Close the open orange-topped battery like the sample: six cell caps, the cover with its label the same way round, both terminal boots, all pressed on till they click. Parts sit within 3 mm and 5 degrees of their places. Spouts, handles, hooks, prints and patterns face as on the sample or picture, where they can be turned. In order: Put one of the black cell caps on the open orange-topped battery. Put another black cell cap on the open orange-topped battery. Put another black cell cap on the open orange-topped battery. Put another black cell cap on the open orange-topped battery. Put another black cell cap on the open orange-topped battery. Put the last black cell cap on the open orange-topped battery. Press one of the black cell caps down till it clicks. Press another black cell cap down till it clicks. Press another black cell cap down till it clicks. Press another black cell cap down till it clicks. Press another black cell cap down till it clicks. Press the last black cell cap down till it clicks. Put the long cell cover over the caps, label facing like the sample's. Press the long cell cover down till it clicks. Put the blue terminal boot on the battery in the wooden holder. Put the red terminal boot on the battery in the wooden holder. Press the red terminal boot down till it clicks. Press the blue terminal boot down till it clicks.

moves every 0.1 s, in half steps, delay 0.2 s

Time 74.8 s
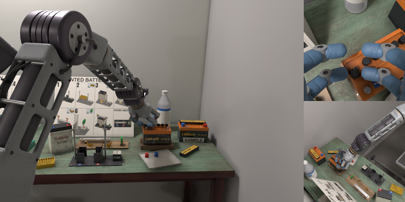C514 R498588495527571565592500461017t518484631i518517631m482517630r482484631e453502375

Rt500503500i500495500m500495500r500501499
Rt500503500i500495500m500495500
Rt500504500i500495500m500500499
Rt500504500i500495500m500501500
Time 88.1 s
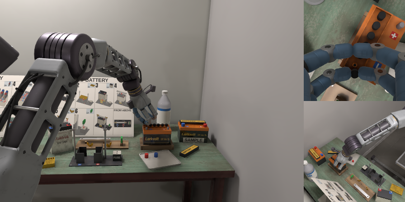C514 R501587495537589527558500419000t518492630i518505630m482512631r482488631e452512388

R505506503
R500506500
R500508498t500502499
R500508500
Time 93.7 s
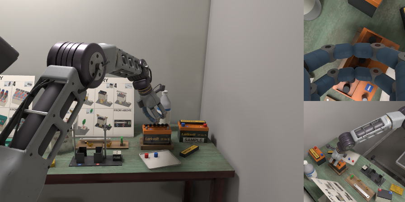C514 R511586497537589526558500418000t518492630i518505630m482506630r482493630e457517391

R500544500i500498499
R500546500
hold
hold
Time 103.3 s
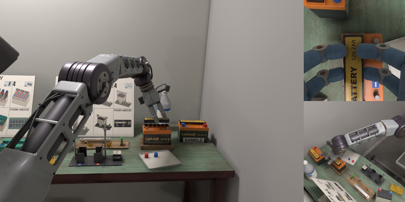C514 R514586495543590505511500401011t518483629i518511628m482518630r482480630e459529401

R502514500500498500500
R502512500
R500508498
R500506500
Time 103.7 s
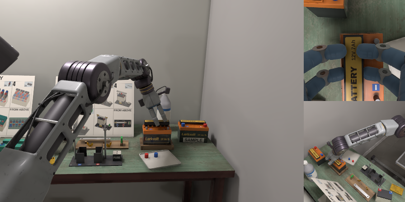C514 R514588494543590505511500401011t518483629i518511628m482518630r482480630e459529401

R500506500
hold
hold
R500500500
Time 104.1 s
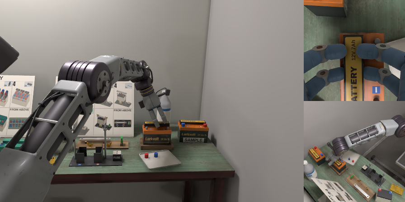C514 R514590494543590505511500401011t518483629i518511628m482518630r482480630e459529401

Rt500498501i500503501m500496498r500504498
Rt500495502i500509503m500502500r500500499
R500498500t500493502i500512503m500505500r500497500
Ri500510502m500505500
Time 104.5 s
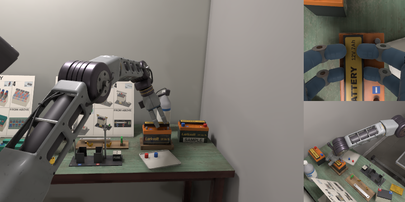C514 R514590494543590505511500401013t518483629i518512628m482518630r482479630e459529401

R500498500m500505501r500497501
R500492500i500503500m500502500r500499500
R500486500
R500480500
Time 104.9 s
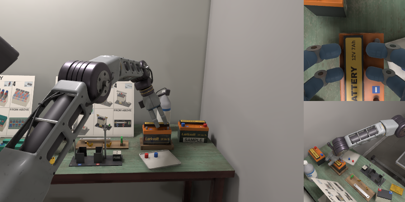C514 R514590494543590505511500401030t518476631i518523631m482524631r482477630e459529401

R500478500
R500484500
hold
hold
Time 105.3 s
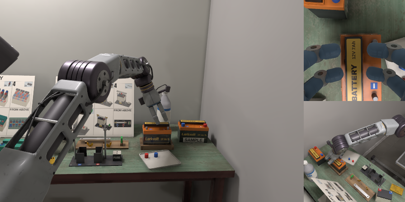C514 R514586494543590505511500401031t518476631i518524630m482524630r482477630e459529401

hold
R502502502t500503500i500498500m500498500r500501500
R503502504t500506500i500495500m500495500r500504500
R503504504t500506500
Ri500495500m500495500r500504500
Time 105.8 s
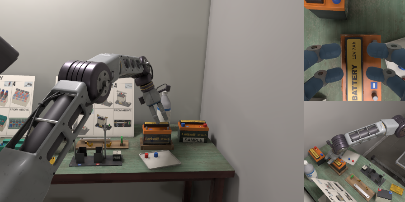C514 R515586494543590505511500401029t518478631i518523630m482523630r482477630e459529401

Rt500502500i500495500m500495500r500504500
R500504500t500502500i500495500m500495500r500504500
R500510500t500502500i500495500m500495500r500504500
R500520500t500503500i500495500m500495500r500504500
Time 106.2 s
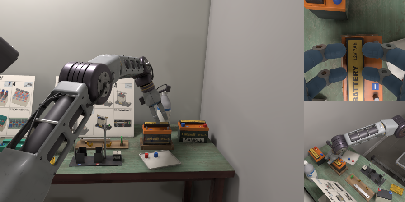C514 R515586495543590505511500401018t518483631i518517631m482517630r482482630e459530401

R500532500t500504500i500495500m500495500r500504500
R500546500t500504500i500495500r500504501
R500546500t500504500i500495500
Rt500504499i500495500
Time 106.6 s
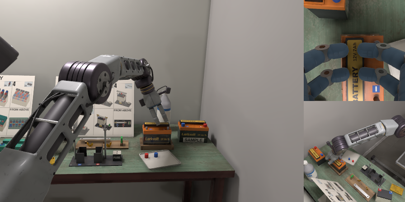C514 R515588494543590506512501401008t518486631i518511631m482513629r482485629e459529401

Rt500504500i500495500m500498503
Rt500504500
Rt500504500
Rt500504500m500501503r500500503
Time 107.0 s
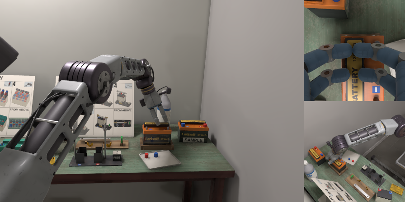C514 R515588494541591506512502401000t518491631i518506631m482512628r482486628e460529401

R498534500i500499499m500503503r500498502
R498512500t500498500i500503500m500504504r500497503
R497492496497498496500t500491500i500509499m500505504
R496480488497490496500t500488500i500511499r500497503
R500474470499480496500t500491499m500505502r500497502
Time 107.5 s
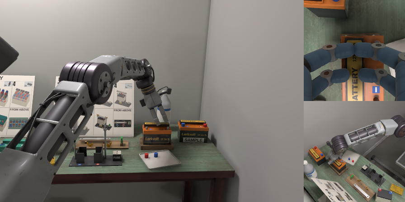C514 R515588494541591506512501401000t518493632i518507632m482513627r482485627e460530401

R499478439502470498500t500496499m500502500
R496488418502464500500
R494504416500462500500
R494524430500460500500
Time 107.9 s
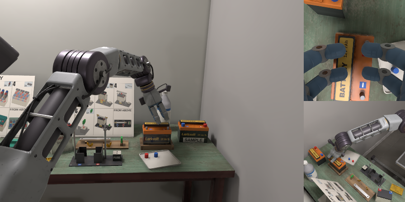C514 R514584489542590510524500403019t518482631i518517631m482518631r482482631e458519393

R496540442500460500500
R495556450500460500500
R494572458500462500500
R495576466500464500500
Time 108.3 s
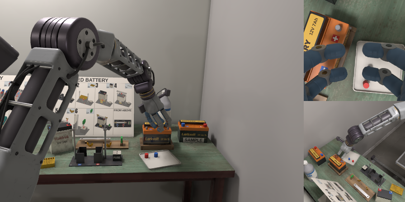C514 R513588474538590522550500413020t518482631i518518631m482518630r482482631e456504376

R497568478500470500500
R498548486500478500500
R499526494500488500500
hold
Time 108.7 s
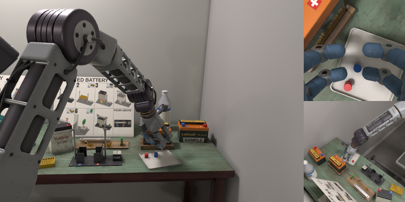C514 R512602467531590531570500429020t518482631i518518631m482518630r482482631e458501372

hold
hold
R502512502
R505522503
R504528501
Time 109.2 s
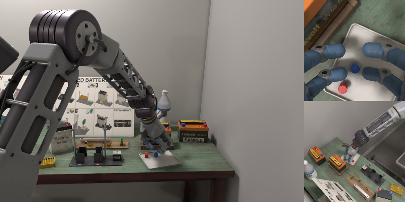C514 R512605467530590533574500432020t518482631i518518631m482518630r482482631e458502372

R500524500
R500516500
hold
hold
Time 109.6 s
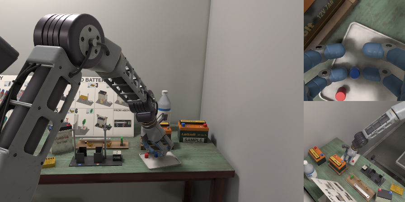C514 R512610467530590532574500432020t518482631i518518631m482518630r482482631e459503374

hold
Rt500505500i500496500m500497500r500504500
R500502500t500507500i500495500m500495500r500505500
Ri500495500r500505500
R498498500t500504500i500495500m500495500r500505500
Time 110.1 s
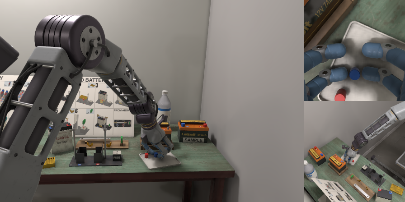C514 R512611467530590532574500432016t518484631i518516631m482517630r482483631e460504375

R496476503500496500500i500495500m500500501r500501500
R495452509500492500500t500503500i500495500m500501500r500500499
R488426518500486500500t500503500i500495500r500500499
R482414527500480500500t500504500i500495500m500500499
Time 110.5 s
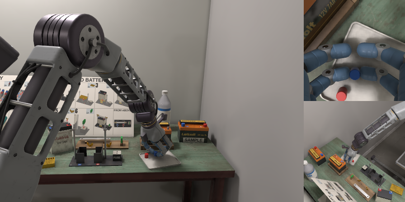C514 R512608467529590533575500434005t518490631i518510631m482515632r482486632e459503374

R476410532502476500500t500504500i500496500
R473416538502476500500t500502500i500499500
R465436552500474500500t500500498i500497497m500496498r500504498
R458460561500470500500
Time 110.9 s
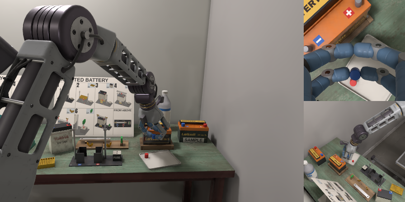C514 R508591473525589537583500445000t518493631i518507632m482515631r482486631e457500370

R464490556500474500500t500501498i500496497m500495498r500505498
R472506541502482500500i500496499m500496499
R485512522
R495504509502496500500i500497499
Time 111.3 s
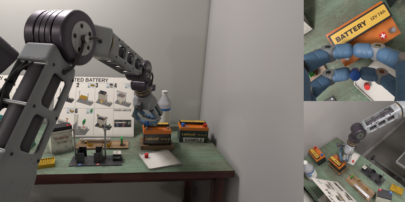C514 R501584484518590541592500461000t518492630i518505630m482514630r482487630e455502373

hold
hold
R500500498
R500500502
R504502512
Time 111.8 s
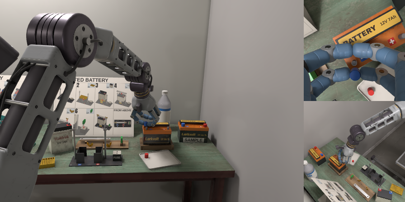C514 R499585486517589542593500463000t518492630i518505630m482514630r482487630e455503375

R505506518
R504510516
R503510510
R501510504
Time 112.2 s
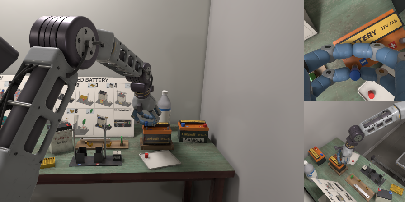C514 R500586488517589542593500463000t518492630i518505630m482514630r482487630e456504377

R500510500t500501499i500498498
R500512500
R500514500
R500512500i500498499
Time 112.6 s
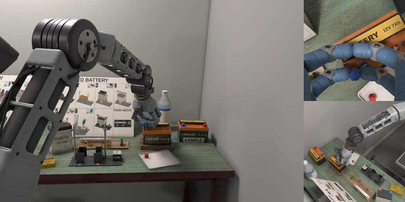C514 R500588489517589542593500463000t518492630i518505630m482514630r482487630e456505378

R500510500
hold
hold
hold
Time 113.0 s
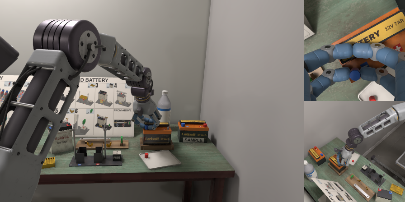C514 R500590489517589542593500463000t518492630i518505630m482514630r482487630e457506379

hold
R500498500t500501500i500499499m500497499r500503499
Rt500496500i500504500m500499499r500500499
R500498500t500491501i500511501m500503500r500496500
Rt500490502i500512501m500504500r500495500
Rt500494500m500504500
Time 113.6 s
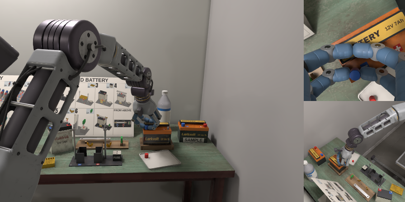C514 R500590489517589542593500463000t518491630i518506630m482514631r482487631e457506379

hold
R500498500m500501500
R499496496500502500500
R501484480498508500500
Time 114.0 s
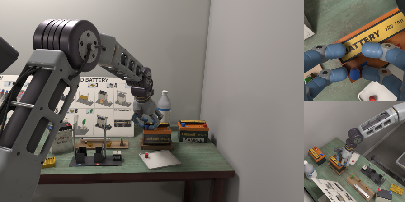C514 R500590489517589542593500463019t518483631i518517631m482518630r482482631e457506379

R504476457498516500500
R506490432498526500500
R508522418498534502500
R507558420498536502500
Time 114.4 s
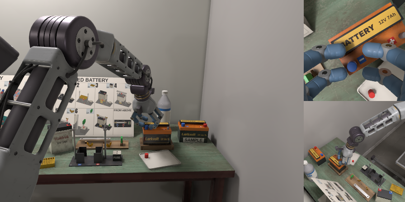C514 R501587485519589541591500458019t518482630i518518631m482518630r482482631e455503375

R506578430498532500500
R504578447498524500500
R504564461498518500500
R503538479500512500500
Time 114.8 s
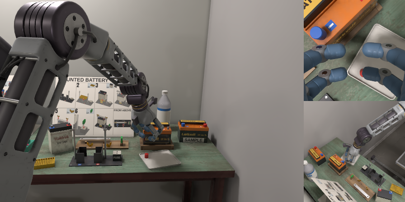C514 R502596469527590535579500438019t518482630i518518631m482518630r482482631e453498369

hold
hold
hold
R500510502
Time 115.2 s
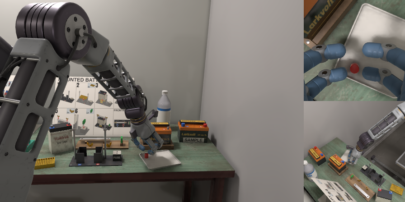C514 R503605464530590532573501432019t518482630i518518631m482518630r482482631e454499369

R503520504
R503524504
R502520502
R500514500
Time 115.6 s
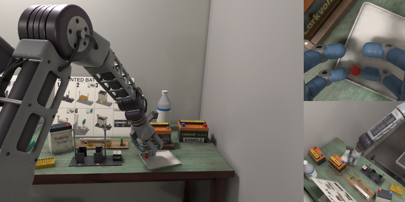C514 R503608465529590532573501432019t518482630i518518631m482518630r482482631e454499371

hold
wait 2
R500500500t500504500i500496499m500497500r500504500
Rt500505500i500494499m500495500r500505500
R500502500r500505500
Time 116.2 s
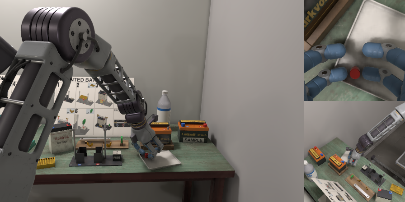C514 R503610465529590532573500432019t518482630i518518631m482518630r482482631e455500372

R500496502500498500500t500503500i500495500m500495500r500505500
R505474509500492500500t500503501i500496501m500499500r500501500
R515446518500484500500i500496501m500500499
R527426532500474500500t500503500i500495500m500500499r500500499
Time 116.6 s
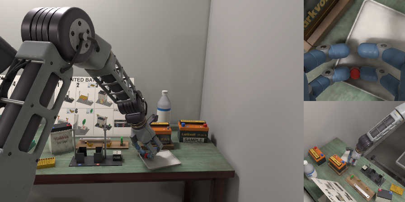C514 R503609465529590532574500432008t518488630i518512630m482514631r482486631e455500372

R537416547502466498500t500504500i500494500
R545414556502462498500t500504500
R547418560502462500500t500504500
R549438560502462500500t500500499i500498498r500501499
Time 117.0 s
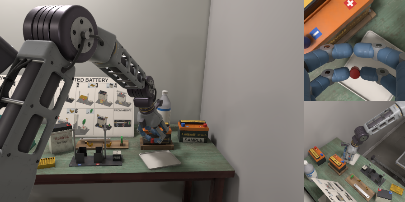C514 R509594472523590538585500448000t518492631i518506631m482515631r482486631e457500370

R547460558504462499500t500501498i500496497m500496498r500504498
R542490550502468500500
R532508540502476500500i500496498
R520512523502486500500
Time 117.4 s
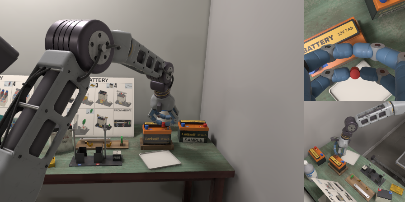C514 R518583484513589544596500472000t518492630i518505631m482514630r482486630e464506375

Rm500497499
hold
hold
R501502508
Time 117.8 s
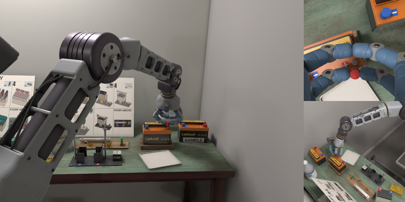C514 R522584488509589545598500480000t518492630i518505630m482514630r482487630e469511380

R503506518
R503510520
R502508514
R503508506
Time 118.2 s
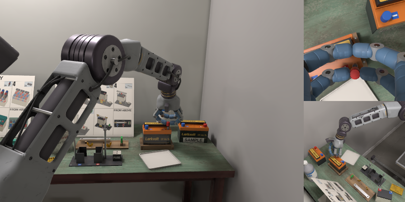C514 R522585491509589545598500480000t518492630i518505630m482514630r482487630e469512381

R500508502t500501499
R500512500i500497498
R500514500
R500514500
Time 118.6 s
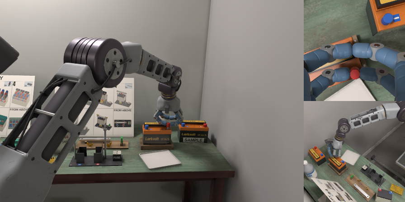C514 R522587492509589545598500480000t518492630i518505630m482514630r482487630e470514383

R500512500
hold
hold
hold
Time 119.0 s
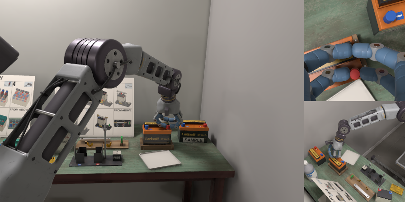C514 R522589492509589545598500480000t518492630i518504630m482514630r482487630e470514383

Rt500500499i500499499r500503499
R500500500t500497500i500505500m500499500r500501500
R500498500t500493500i500511500m500502500r500498500
Rt500492501i500512501r500497501
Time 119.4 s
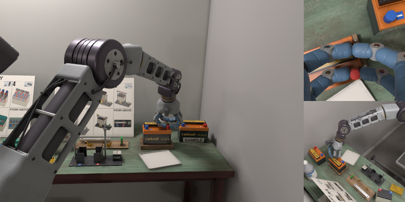C514 R522589492509589545598500480000t518491630i518505630m482514630r482487630e470515383

Rm500502500r500497500
Rt500498500i500504500
Rr500499500
R500498500
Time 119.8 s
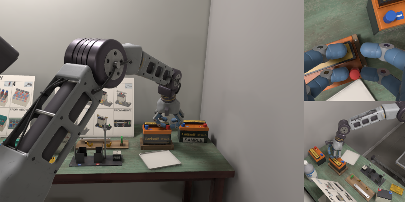C514 R522589492509589545598500480017t518483631i518516631m482516630r482484631e470514383

R500492500
R500486500
R500480500
R500478500
R500484500
